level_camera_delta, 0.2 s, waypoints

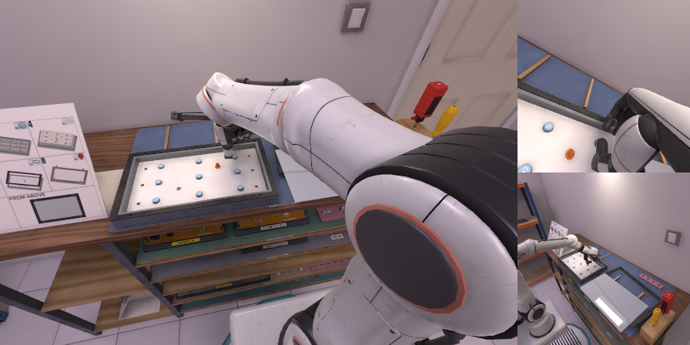R -90 482 571, -1 100 3, 5 -3 100, 6, tips 25 47 154, 25 87 157, 9 62 105, -14 57 94, -30 56 85. Base. Head -11 46. Camera 538, 0 72 70, 100 0 0

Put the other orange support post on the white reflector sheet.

R521500539501517499499t500500500i500500500m500500500r500500500l500500500 B500500500
